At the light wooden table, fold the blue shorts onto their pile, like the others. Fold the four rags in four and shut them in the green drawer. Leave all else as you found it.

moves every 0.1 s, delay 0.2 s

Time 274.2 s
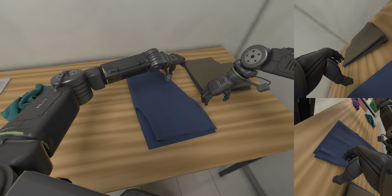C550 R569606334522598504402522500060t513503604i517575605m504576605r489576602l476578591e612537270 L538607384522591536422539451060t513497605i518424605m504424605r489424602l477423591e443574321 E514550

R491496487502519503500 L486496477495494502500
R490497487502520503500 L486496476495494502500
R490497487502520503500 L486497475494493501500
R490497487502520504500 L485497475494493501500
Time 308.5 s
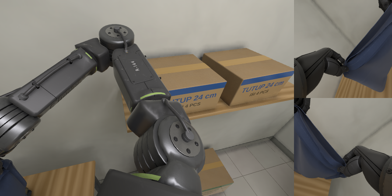C540 R410584284483599499402483498001t513529604i519542605m503543608r489539602l477540592e479534348 L395584227485598508585517451000t516465604i519450605m503456607r489461602l477459592e422535135 E425540

hold
hold
hold
hold
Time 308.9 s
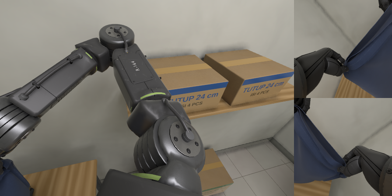C540 R411584284483599500402483498001t513529604i519542605m503543608r489539602l477540592e481534349 L396584228485598509585517451000t516465604i519450605m503456607r489461602l477459592e424535137 E425540

hold
E513504
E538511
E572521
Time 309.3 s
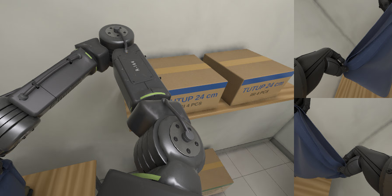C540 R411584284483599500401483498001t513529604i519542605m503543608r489539602l477540592e481534349 L396585228485599509585517451000t516465604i519450605m503456607r489461602l477459592e424535137 E425540

E606530
E632538
E649542
E654544
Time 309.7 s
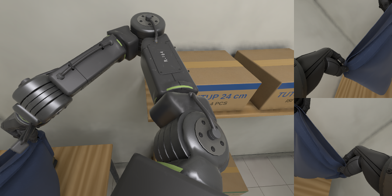C545 R431582309483599505406483528001t513529604i519542605m503543608r489539602l477540592e518533350 L400583260488598513567517427000t516465604i519450605m503456607r489461602l477459592e399533165 E442545

E647542
E628537
E599528
E563518
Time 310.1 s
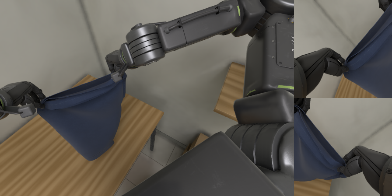C555 R492579338490599514440483578001t513529604i519542605m503543608r489539602l477540592e586529320 L437580317498598517511517402000t516465604i519450605m503456607r489461602l477459592e380529240 E479555

hold
hold
hold
hold
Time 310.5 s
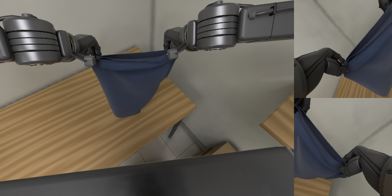C560 R521578338494599516464483592001t513529604i519542605m503543608r489539602l477540592e606528294 L463578332503598517483517403000t516465604i519450605m503456607r489461602l477459592e387528275 E495560

hold
hold
hold
hold
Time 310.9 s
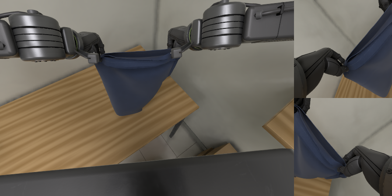C560 R522578337494599516465483592001t513529604i519542605m503543608r489539602l477540592e607528294 L464578332503598517483517403000t516465604i519450605m503456607r489461602l477459592e387528276 E495560

hold
hold
hold
hold
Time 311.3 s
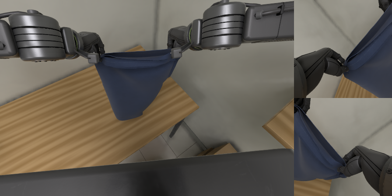C560 R522578337494599516465483592001t513529604i519542605m503543608r489539602l477540592e607528294 L464578333503598517483517403000t516465604i519450605m503456607r489461602l477459592e387528276 E495560

hold
hold
hold
hold
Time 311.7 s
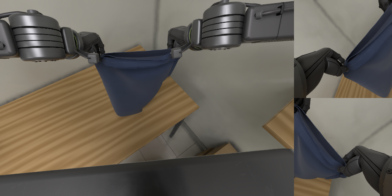C560 R522578337494599516465483592001t513529604i519542605m503543608r489539602l477540592e607528294 L464578333503598517483517403000t516465604i519450605m503456607r489461602l477459592e387528276 E495560

hold
Re496484497
R500499498e492473495
Re489463492
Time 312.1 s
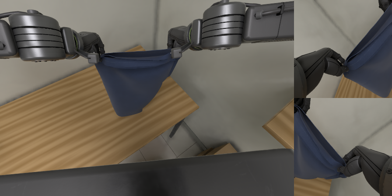C560 R522578337494599516465483592001t513529604i519542605m503543608r489539602l477540592e607527293 L464578333503598517483517403000t516465604i519450605m503456607r489461602l477459592e387528276 E495560

Re486462491
Re484462490
Re487471492
hold
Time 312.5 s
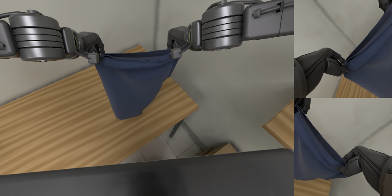C560 R522578337494599516465483592001t513529604i519542605m503543608r489539602l477540592e602514290 L464578332503598517483517403000t516465604i519450605m503456607r489461602l477459592e387528276 E495560

R501499499
hold
hold
hold
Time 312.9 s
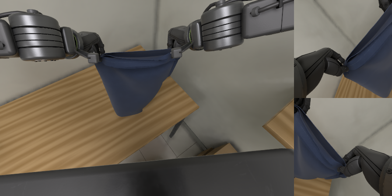C560 R522578337494599516465483592001t513529604i519542605m503543608r489539602l477540592e601510289 L464578333503598517483517403000t516465604i519450605m503456607r489461602l477459592e387528276 E495560

hold
B498501500
B490507501
B477516503
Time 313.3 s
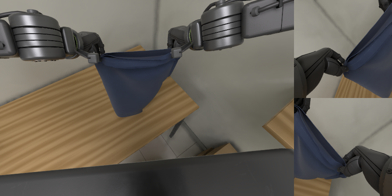C560 R522578337494599516465483592001t513529604i519542605m503543608r489539602l477540592e600510289 L464578333503598517483517403000t516465604i519450605m503456607r489461602l477459592e387528275 E495560

B464523505
B459526506
B461525506
B471519504
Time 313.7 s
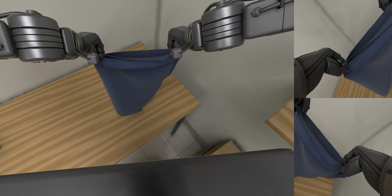C560 R521578336494599516465483592001t513529604i519542605m503543608r489539602l477540592e598509284 L463578331503599517483517403000t516465604i519450605m503456607r489461602l477459592e384528269 E495560

B486509502
hold
hold
hold
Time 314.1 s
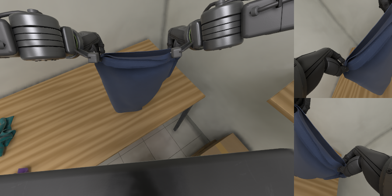C559 R523577339495598517465482592001t513529604i519542605m503543608r489539602l477540592e604511294 L465577334504598518483518403000t516465604i519450605m503456607r489461602l477459592e391528281 E495560

hold
hold
hold
hold
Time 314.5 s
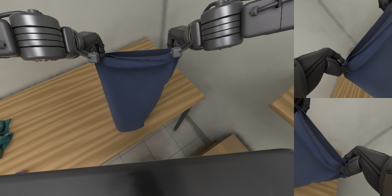C560 R522578337494599516465483592001t513529604i519542605m503543608r489539602l477540592e600510287 L463578332503599517483517403000t516465604i519450605m503456607r489461602l477459592e386528273 E495560

hold
hold
hold
hold
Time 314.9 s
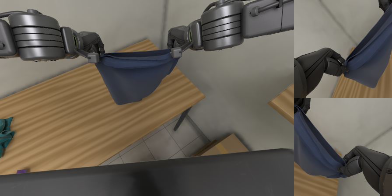C560 R522578338494599516465483592001t513529604i519542605m503543608r489539602l477540592e601510290 L464578333503598517483517403000t516465604i519450605m503456607r489461602l477459592e388528276 E495560

hold
R504498499500499500500 L505498496
R510499503500498500500e512511496 L512499498
R517500508500497500500e520519493 L520500500
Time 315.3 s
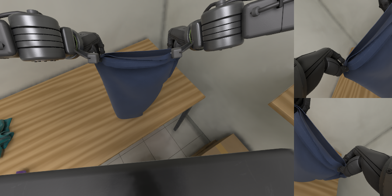C560 R522578337494599516465483592001t513529604i519542605m503543608r489539602l477540592e601510289 L464578332503598517483517403000t516465604i519450605m503456607r489461602l477459592e387528276 E495560

R521500510500496500500e524524492 L525499501
R524499510500495500500e525526489 L528499500
R526499510500495500500e525527487 L529498498
R527498510500495500500e523527485 L531498496
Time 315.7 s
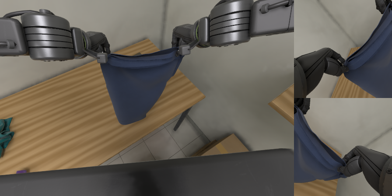C560 R527578340493599515461483591001t513529604i519542605m503543608r489539602l477540592e609517286 L470578333503598517483517403000t516465604i518450605m503456607r489461602l477459592e393526282 E495560

R528498511500495499500e521527485 L533498496e532486522
R529498512500494499500e519525485 L534498498e536480520
R530499513500494499500e517524486 L536498499e540475518
R532499514500494500500e514522486 L537498499500499500500e542475516
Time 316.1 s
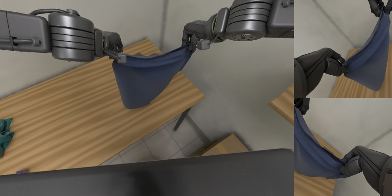C560 R537577344493599515455484588001t513529604i519542605m503543608r489539602l477540592e617527280 L481578332503598517483517403000t516465604i518450605m503456607r489461602l477459592e404521290 E495560

R531499513500494500500 L535499498e540482514
R521498509 L524498497
L511498497
R500498500500499499500
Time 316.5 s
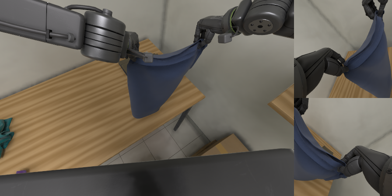C560 R547577349492599514449484585001t513529604i519542605m502543608r489539602l477540592e621533275 L494578332502599517483517403000t516465604i518450605m503456607r489461602l477459592e417514295 E495560

hold
hold
hold
hold
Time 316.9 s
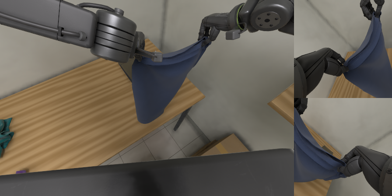C560 R549577350492599514448484584001t513529604i519542605m502543608r489539602l477540592e621533275 L495577332503599517484517403000t516465604i518450605m503456607r489461602l477459592e418514295 E495560

hold
R500499497
hold
hold
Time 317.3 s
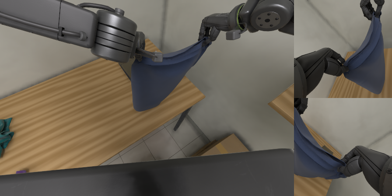C560 R549577350492599514448484584001t513529604i519542605m502543608r489539602l477540592e621533275 L495577332503599517484517403000t516465604i518450605m503456607r489461602l477459592e418514295 E495560

hold
R499499498 L499499498
hold
hold
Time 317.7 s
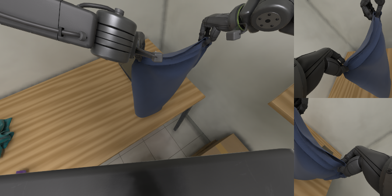C560 R549577350492599514448484584001t513529604i519542605m502543608r489539602l477540592e621533275 L495577332503599517484517403000t516465604i518450605m503456607r489461602l477459592e418514295 E495560

R510498503500498500500 L512498498e517489502
R520498509500495500500 L525498498e531485505
R529498513500494500500 L535498498e540487508
R533499514500494500500 L538498498e538495509
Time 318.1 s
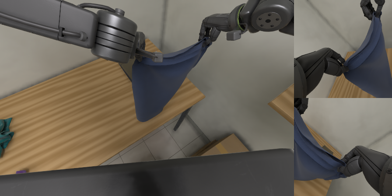C560 R551577351492599513447484583001t513529604i519542605m502543608r489539602l477540592e622534273 L498577332503599517483517403000t516465604i518450605m503456607r489461602l477459592e423511296 E495560

R532499513500494500500 L537498498e536499509
R529498513499494499500 L533499498
R525498512500494499500 L530498498501500499500
R523498511500495499500 L528498497
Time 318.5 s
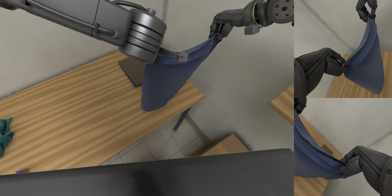C560 R562577356491599512441484579001t513529604i519542605m502543608r489539602l477540592e622537271 L510577332502599517484517403000t516465604i518450605m503456607r489461602l477459592e435510299 E495560

R522498510500495499500 L526498498e529501503
R521498508500496499500 L525498498e528496499
R519498507500496499500 L522498498e525496498
R515498505500497500500 L518498497
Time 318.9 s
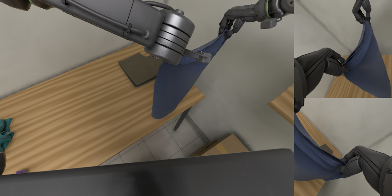C560 R571577360491599511435486575000t513529604i519542605m502543608r489539602l477540592e623538272 L521577331503598517484517403000t516465604i518450605m503456607r489461602l477459592e446510300 E495560

R509498503500498500500 L510499497
L503499498
hold
hold
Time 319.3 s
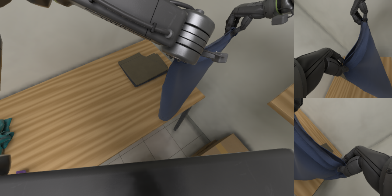C560 R576577363490599511433486573000t513530604i519542605m502543608r489539602l477540592e622538273 L527577331503598517484518403000t516465604i518450605m503456607r489461602l477459592e450509300 E495560

hold
hold
hold
hold
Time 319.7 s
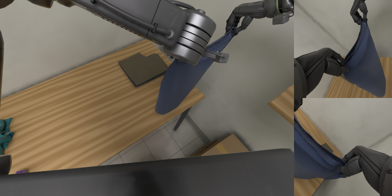C560 R576577363490599511433486573000t513530604i519542605m502543608r489539602l477540592e623538273 L527577331503598517484518403000t516465604i518450605m503456607r489461602l477459592e451509300 E495560

L498498499
L497498499500499500500
hold
hold
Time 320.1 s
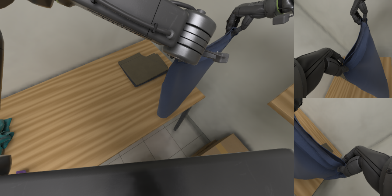C560 R576577363490599511433486573000t513530604i519542605m502543608r489539602l477540592e622538273 L527577331503598517484518403000t516465604i518450605m503456607r489461602l477459592e450509300 E495560

L499499498
hold
hold
hold
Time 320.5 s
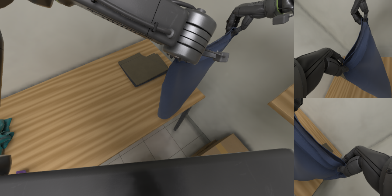C560 R576577363490599511433486573000t513530604i519542605m502543608r489539602l477540592e622538273 L527577331503598517485518403000t516465604i518450605m503456607r489461602l477459592e451509300 E495560

hold
hold
hold
hold
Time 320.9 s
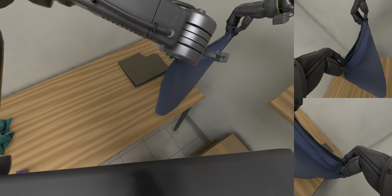C560 R576577363490599511433486573000t513530604i519542605m502543608r489539602l477540592e622538273 L527577331503598517485518403000t516465604i518450605m503456607r489461602l477459592e451509300 E495560

hold
hold
hold
hold
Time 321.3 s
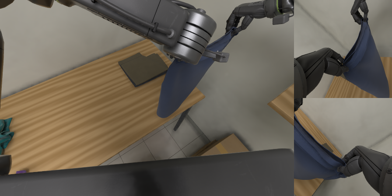C560 R576577363490599511433486573000t513530604i519542605m502543608r489539602l477540592e622538273 L527577331503598517485518403000t516465604i518450605m503456607r489461602l477459592e451509300 E495560

hold
hold
Re498491501
Re497485501
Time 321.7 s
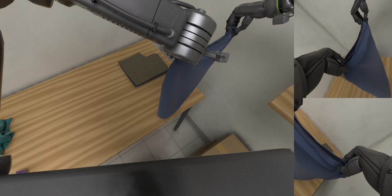C560 R576577363490599511433486573000t513530604i519542605m502543608r489539602l477540592e622538273 L527577331503598517485518403000t516465604i518450605m503456607r489461602l477459592e451509300 E495560

Re495479502
R498499498e494478502
Re493477502
hold
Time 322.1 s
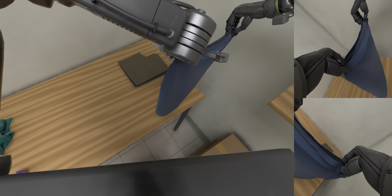C560 R576577363490599511433486573000t513530604i519542605m502543608r489539602l477540592e621532272 L527577331503598517485518403000t516465604i518450605m503456607r489461602l477459592e450509300 E495560

R500498498e496489502
hold
hold
Ri495475485
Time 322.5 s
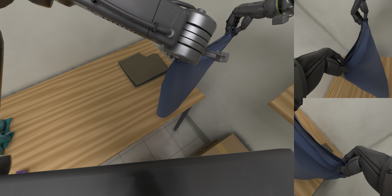C560 R576577363490599511433486573000t513530604i519542605m502543608r489539602l477540592e620527272 L527577331503598517485518403000t516465604i518450605m503456607r489461602l477459592e451509300 E495560

hold
hold
R498500498 L499500498
R498505499 L499505498
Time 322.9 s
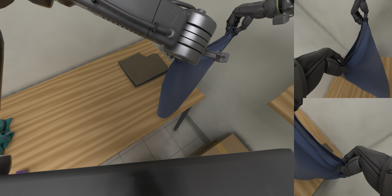C560 R576577363490599511433486573000t513530604i519542605m502543608r489539602l477540592e620527272 L527577331503598517485518403000t516465604i518450605m503456607r489461602l477459592e450509300 E495560

R498511499e501510505 L498511499
R498517500e501514506 L497517500e501515508
R497521501e501516507 L497520502
R495522505e498513511 L495522505
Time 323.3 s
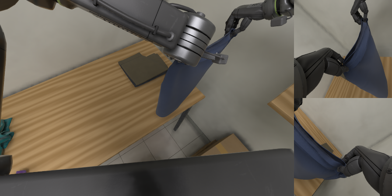C560 R576579363490599511433486573000t513530604i519542605m502543608r489539602l477540592e620530273 L527579332503598517485518403000t516465604i518450605m503456607r489461602l477459592e451511301 E495560

R492521508e495511516 L492521509
R490519512e492509520 L489520512
R488516514e491509520 L487517515
R487512515e490509521 L487513515
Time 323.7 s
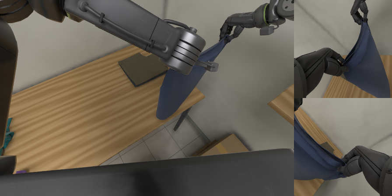C560 R574587365490599510433486573000t513530604i519542605m502543608r489539602l477540592e619534277 L525587334503598517485518403000t516465604i518450605m503456607r489461602l477459592e450517303 E495560

R488509514e491509518 L488509514e489515506
R492505509 L492505509e491513505
hold
L498500499
